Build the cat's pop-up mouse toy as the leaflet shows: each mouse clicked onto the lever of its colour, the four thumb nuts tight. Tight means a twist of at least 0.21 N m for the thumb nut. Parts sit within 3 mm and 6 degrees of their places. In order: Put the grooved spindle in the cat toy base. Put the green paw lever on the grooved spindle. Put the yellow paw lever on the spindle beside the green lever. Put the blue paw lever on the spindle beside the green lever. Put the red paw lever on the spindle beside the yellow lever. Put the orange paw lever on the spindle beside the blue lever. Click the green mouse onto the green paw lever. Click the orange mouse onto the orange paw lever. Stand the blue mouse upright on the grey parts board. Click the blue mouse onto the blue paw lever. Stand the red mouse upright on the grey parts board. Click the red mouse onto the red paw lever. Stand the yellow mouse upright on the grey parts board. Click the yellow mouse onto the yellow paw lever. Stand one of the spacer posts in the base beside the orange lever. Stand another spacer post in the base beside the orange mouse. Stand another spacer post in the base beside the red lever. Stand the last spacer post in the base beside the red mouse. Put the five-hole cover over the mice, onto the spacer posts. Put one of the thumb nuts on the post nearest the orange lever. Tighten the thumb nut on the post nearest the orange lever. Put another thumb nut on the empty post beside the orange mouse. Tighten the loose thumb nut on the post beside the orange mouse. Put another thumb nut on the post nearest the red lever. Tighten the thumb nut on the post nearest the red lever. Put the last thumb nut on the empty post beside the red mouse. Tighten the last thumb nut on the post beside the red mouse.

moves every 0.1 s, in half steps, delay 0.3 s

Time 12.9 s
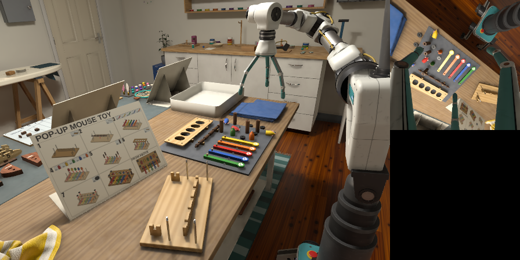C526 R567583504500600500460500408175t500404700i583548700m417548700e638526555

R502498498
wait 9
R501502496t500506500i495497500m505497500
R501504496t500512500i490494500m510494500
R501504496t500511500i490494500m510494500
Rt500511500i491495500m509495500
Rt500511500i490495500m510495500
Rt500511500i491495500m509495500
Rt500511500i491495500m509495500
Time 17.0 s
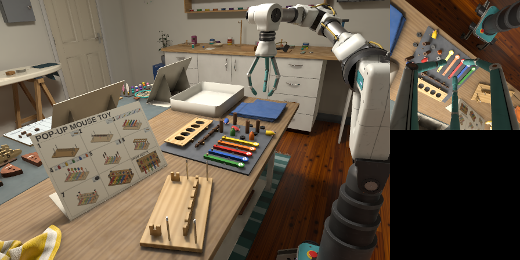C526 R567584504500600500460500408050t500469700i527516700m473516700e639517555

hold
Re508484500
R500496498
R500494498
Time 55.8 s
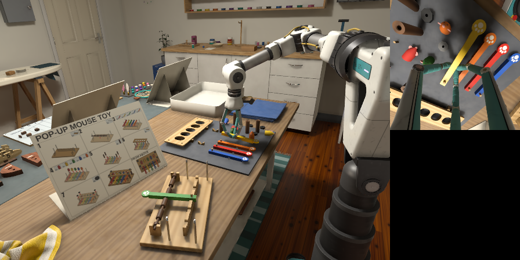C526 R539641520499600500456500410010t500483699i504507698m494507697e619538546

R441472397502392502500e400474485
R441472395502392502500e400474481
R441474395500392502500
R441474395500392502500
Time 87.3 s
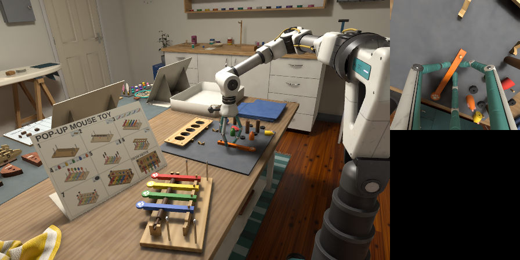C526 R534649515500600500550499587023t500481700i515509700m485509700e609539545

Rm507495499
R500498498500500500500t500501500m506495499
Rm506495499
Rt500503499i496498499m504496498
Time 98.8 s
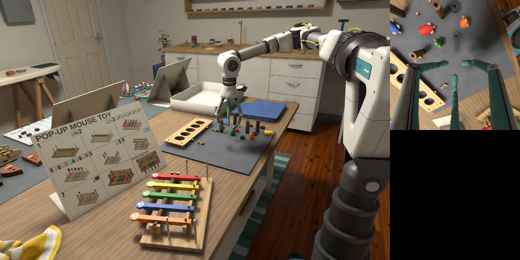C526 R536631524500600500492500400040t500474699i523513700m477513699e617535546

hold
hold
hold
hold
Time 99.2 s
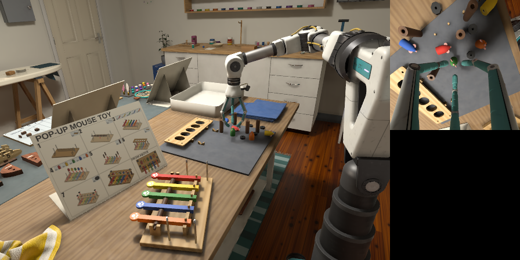C526 R542636540501600500494500400040t500474699i523513700m477513699e628539545

hold
hold
hold
R500496496
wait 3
R500520498500498502500
R500542498
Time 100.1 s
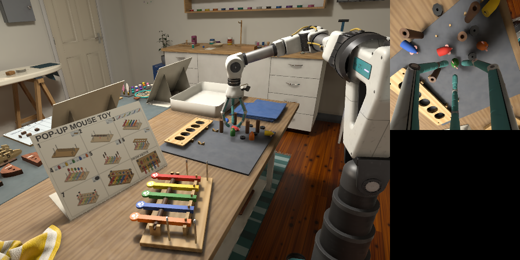C526 R542636540501600500494500400040t500474699i523513700m477513699e628539545

R500560498
R500560498t500503500i497498500m502499500
R502542496t500505500i495497500m504498500
R502522496500498500500t500505500
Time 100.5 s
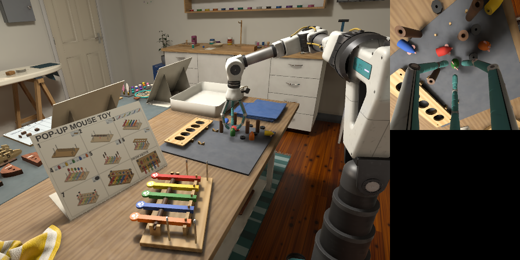C526 R542640540500600500494500400040t500474699i523513700m477513699e627539545

R502506498t500505500i495497500m504498500
R502500498500500502500t500505500i495497500m504498500
Rt500505500i495497500m504498500
Rt500505500i495497500m504498500
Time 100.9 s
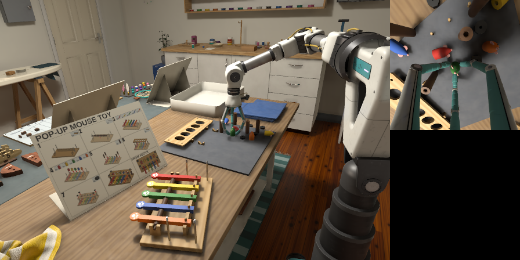C526 R542647540500600500495500400030t500479699i518510700m481511699e624540546

R500496498t500503499i495497498m504497499
Rt500508497i489494495m510494496
Rt500512495i484491493m516491494
hold
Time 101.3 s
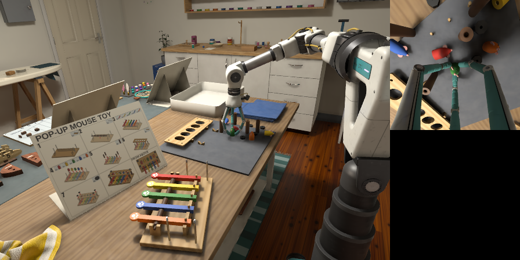C526 R542647540499600500495500400023t500483700i514508700m483510700e625540546

hold
Rm516490494
Rt500510497
hold
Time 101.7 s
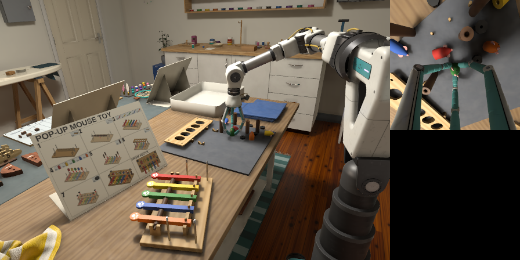C526 R542647540499600500495500400020t500485699i513508699m484510699e625540546

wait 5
R502470494500498500500t500520492i472485487m528483487
R498446486500492500500t500533485i457476475m544474475
R483430448500462500500t500538481i451473469m549471469
R467434406500430498500t500537483m550470469e462482503
R452444373502404498500t500535483m550469468e430474503
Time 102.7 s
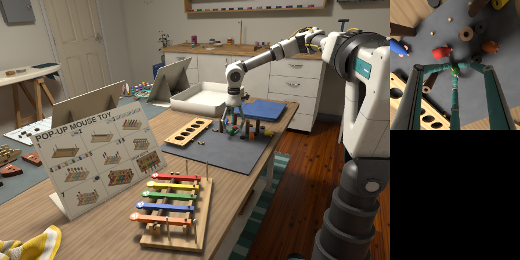C526 R542645540499600500495500400019t500486698i513507699m484510699e625540545

R446454357502390500500t500534484e414470499
R446460351500386500500i451474469m549469468
R446462349500384500500
R446464349500384498500
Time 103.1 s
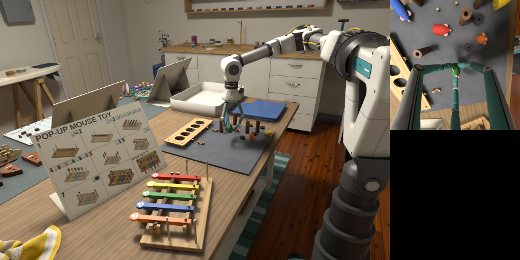C526 R536635525500600500534500406018t500487697i513507699m484511699e621537546

R444466349500384500500e378470474
R444466349500384500500e373468464
R444464349498384500500e373470454
R446464347498384500500e373474446
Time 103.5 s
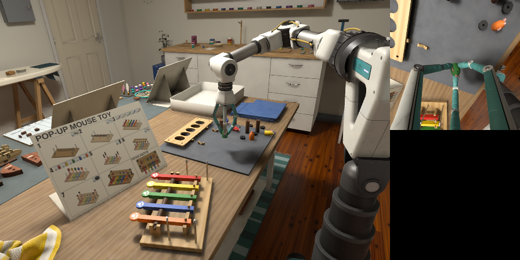C526 R526629498500600501589500454018t500487697i512507699m484511699e597531543

R446464349500384500500t500534485i450475469e373478436
R446466349500384500500e377478428
R444466349500384500500
R444466349498384500500
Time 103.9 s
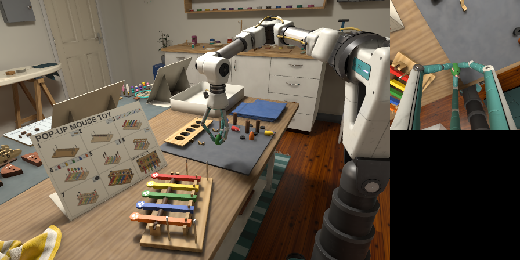C526 R517624476500600500599500511018t500487697i512508699m484511699e580527537

R444464347498382500500
R446464347498382500500
R446466349500384500500e404494389
R446470349498384500500e412498385
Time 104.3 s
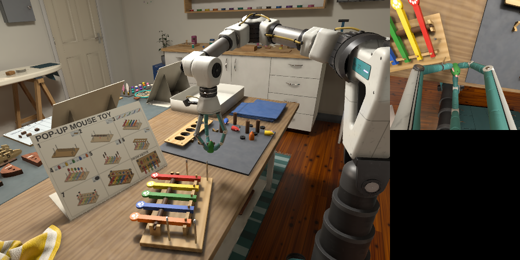C526 R507619452500600501571499570018t500487697i512508699m484511699e559523523

R446480353498386500500
R454522371498400502500
R465568398498422502500
R479592436500450502500t500533486i450476469
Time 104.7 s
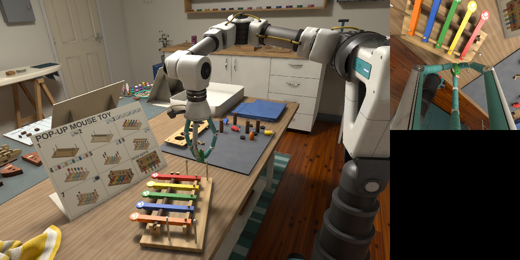C526 R498614427501600501512499599018t500487697i512508699m484511699e542522504

R490590468
R498560488
hold
hold
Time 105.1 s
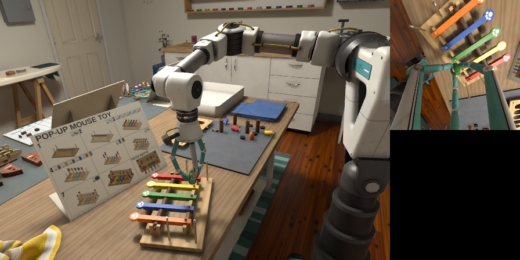C526 R492624411501600501470499595018t500487697i512508699m484510699e532529488

hold
hold
hold
Rt499533486m551470467
